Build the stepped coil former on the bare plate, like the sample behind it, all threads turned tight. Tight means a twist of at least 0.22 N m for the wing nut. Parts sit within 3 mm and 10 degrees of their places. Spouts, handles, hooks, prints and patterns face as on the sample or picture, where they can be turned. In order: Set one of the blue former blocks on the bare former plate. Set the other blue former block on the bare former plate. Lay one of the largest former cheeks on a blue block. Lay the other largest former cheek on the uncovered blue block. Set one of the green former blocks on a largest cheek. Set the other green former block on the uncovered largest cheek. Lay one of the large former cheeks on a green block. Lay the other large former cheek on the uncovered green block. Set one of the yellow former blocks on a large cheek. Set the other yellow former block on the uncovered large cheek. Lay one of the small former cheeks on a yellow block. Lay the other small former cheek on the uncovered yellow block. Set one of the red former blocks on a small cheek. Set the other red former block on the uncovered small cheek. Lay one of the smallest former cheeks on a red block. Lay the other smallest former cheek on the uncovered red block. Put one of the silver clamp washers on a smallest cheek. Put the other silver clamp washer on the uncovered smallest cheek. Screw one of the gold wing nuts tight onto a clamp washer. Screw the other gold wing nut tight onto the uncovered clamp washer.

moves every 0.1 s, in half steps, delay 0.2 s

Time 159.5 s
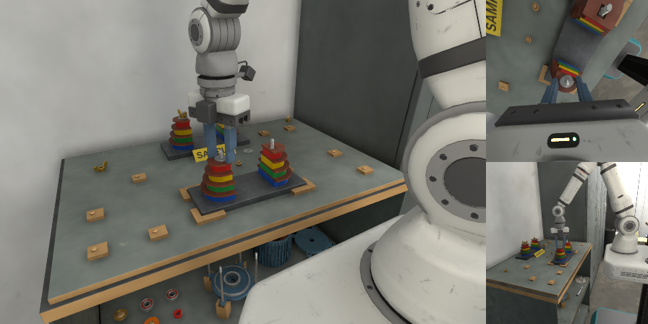C528 R491566381500600500583500444043e529437335

R500500500
R500490500
R502466509500504500500
R504432523500512500500
R512430553500526500500
R520458591500546500500
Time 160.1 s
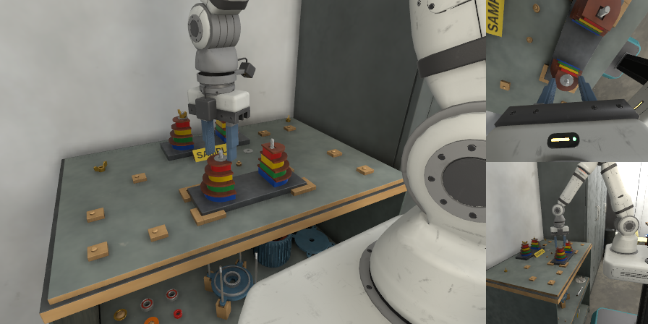C528 R491561382500600500582500443044e533435332

R525500615499558498500
R528536621499560498500
R526558617500560500500
R525570613502558499500
R525576605502554499500
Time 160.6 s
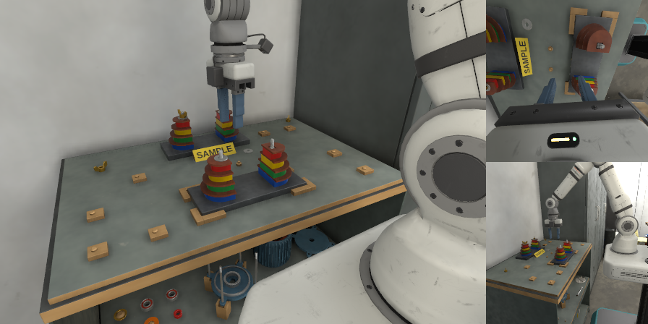C528 R497557408500600499549499413044e531442349

R522578597502550499500
R519574584503542500500
R516566568503534500500
R512552551502526499500
R507536533502518499500
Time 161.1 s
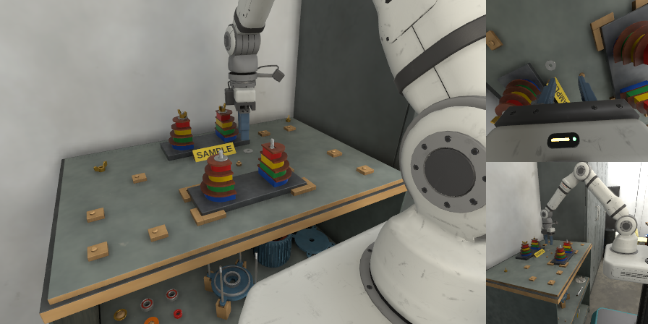C528 R503576433500600500506500400044e528458371

R504522520500510500500
R502512509501506502500
hold
hold
hold
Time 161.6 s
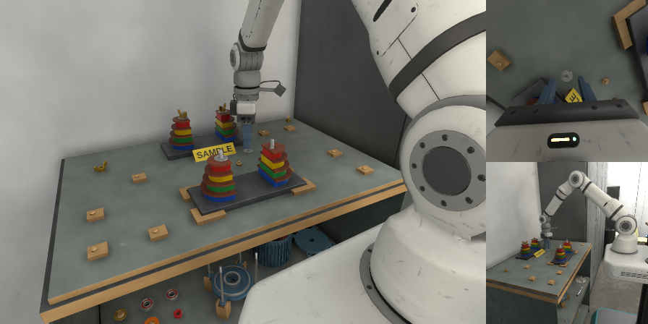C528 R505584440500600500493500400044e528463376

R500500500
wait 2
R502506499
R503512500499500498500
R503522500
R501526502
R500522500
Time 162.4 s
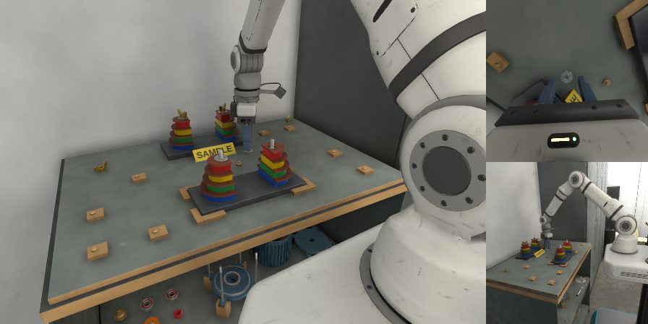C528 R505585440500600500493500400044e528464377

R500512500
hold
hold
R502504499500498500473
hold
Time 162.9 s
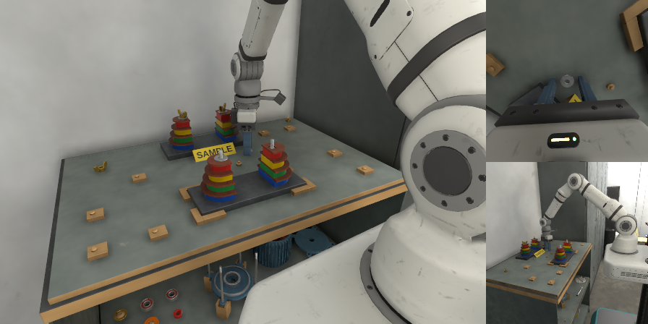C528 R505589440500600500493500400043e527466379

hold
R500504497
hold
hold
R500500497497502500500
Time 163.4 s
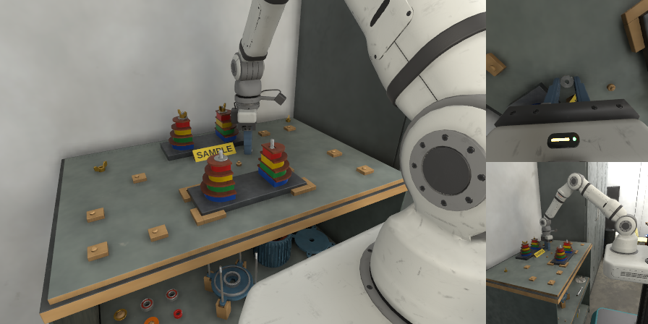C528 R505589441500600501494501400027e527466378

R500492494
R504470483500510500500
R510444462500526500500
R518424438500540500500
R522418421500552500500
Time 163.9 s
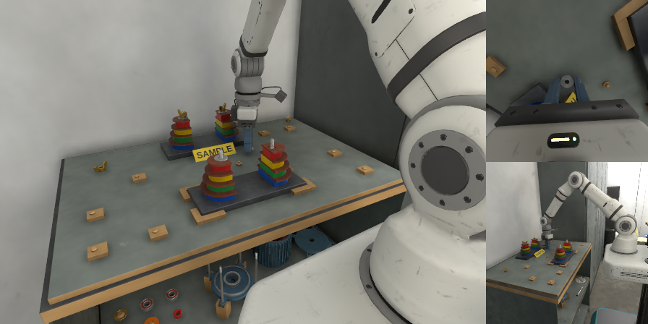C528 R506583436500600500485500401026e529461374

R525418410499560498500
R527422406499562498500
R527428406499562498500
R527434408499560498500
R525444418499556498500
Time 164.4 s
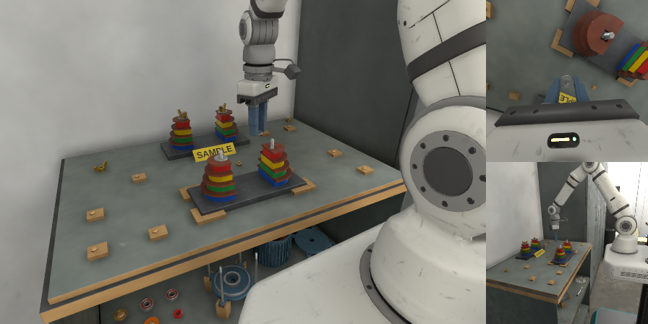C528 R512563413500600501437500422026e537441351

R520454431500548500500
R514468446498536501500
R511478461497526500500
R506488476499516498500
R504496489500508500500
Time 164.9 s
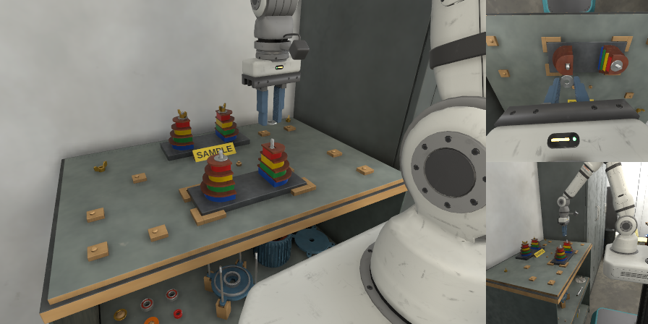C528 R517552396500600500412500453026e544433332

R502500496
hold
hold
hold
hold
hold
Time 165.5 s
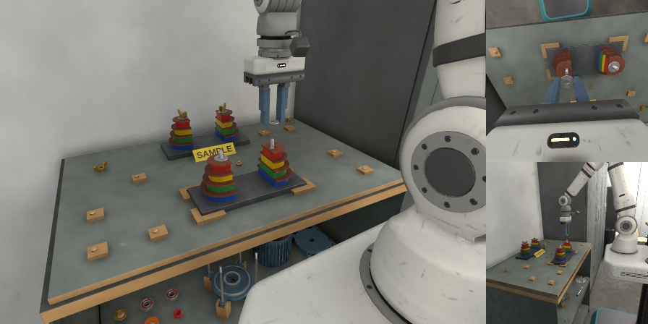C528 R517552395500600500410500456026e545432331

R500506497
R500514497
R502526499
R502534499
R502532499
R500526497
R502520499
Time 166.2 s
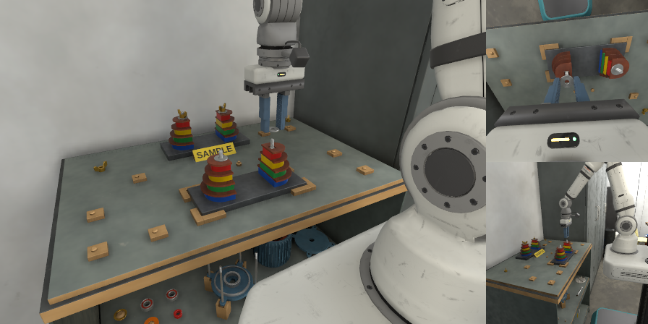C528 R517558394500600500410500456026e543434335

R500516500
R500516500
R500518500
R500520500
R500518500
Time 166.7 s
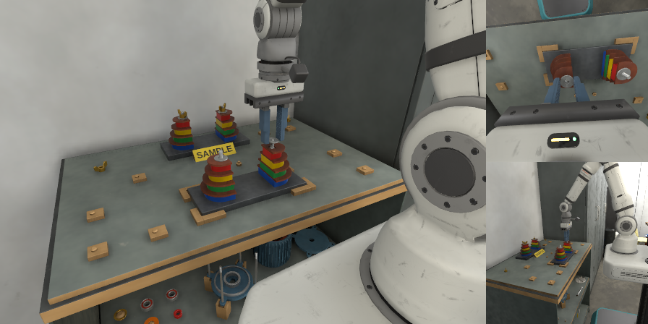C528 R517563394500600500410500456026e541435338

R500512500
hold
hold
R500504500500500500514
hold
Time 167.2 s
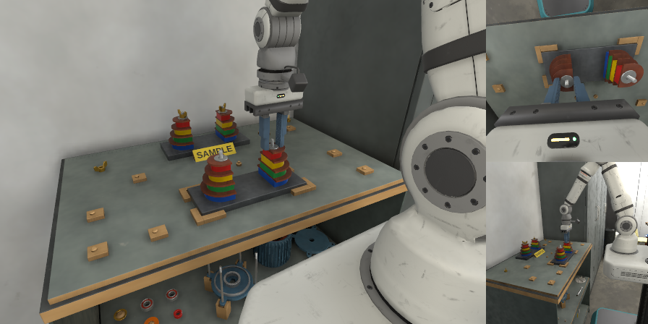C528 R517566394500600500410500456026e540436340

hold
hold
R503498500
R503490500
R505472515500504500500
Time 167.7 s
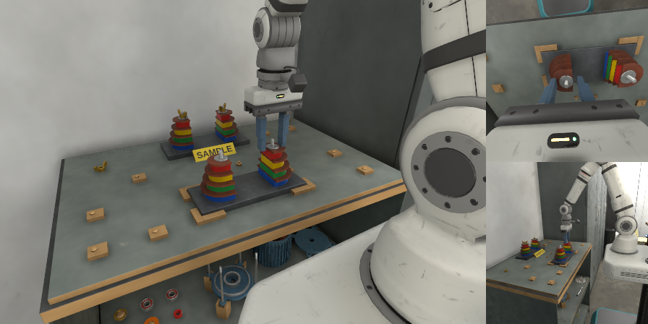C528 R517566394500600501410500456040e540436340

R508448540501508502500
R514446575504514502500
R523464607504520502500
R527490627506524500500
R528508634507526502500
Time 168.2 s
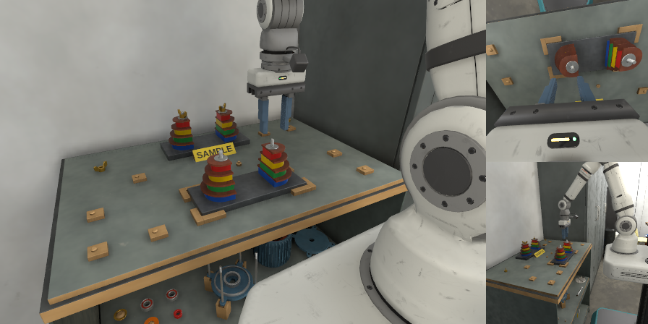C528 R520556405499600502407500462040e543436342

R527520633507526502500
R527528630508526501500
R527534630508526501500
R527536630508526501500
R527540630508526501500
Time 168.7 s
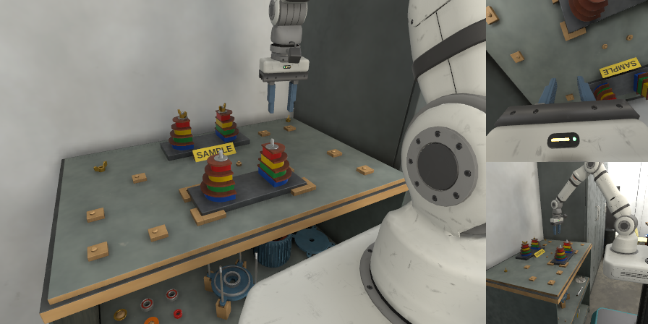C528 R528559440499600508401500485040e543449365

R526544628508524501500
R526548625510524499500
R526550625509524498500
R523550620507524499500
R523548612507522499500
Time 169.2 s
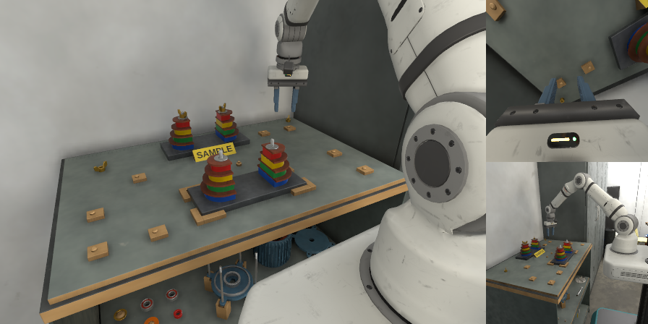C528 R535570474501599514400500508040e545471387

R520542597507518499500
R514536575507514499500
R509528553504510499500
R506518534504508499500
R504512520
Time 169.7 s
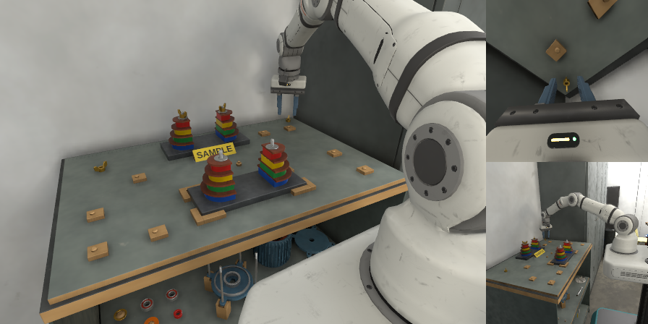C528 R541581499505598518403500525040e546498401

R501506510
hold
hold
hold
hold
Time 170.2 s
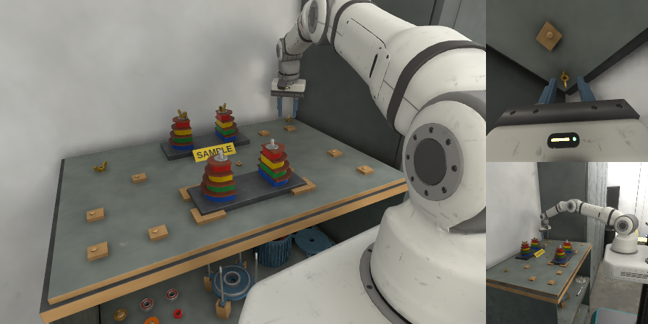C528 R542583503505598519404500528040e546503402

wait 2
R504504499500500500492
R507508499
R507518499
R504524499
R502520499
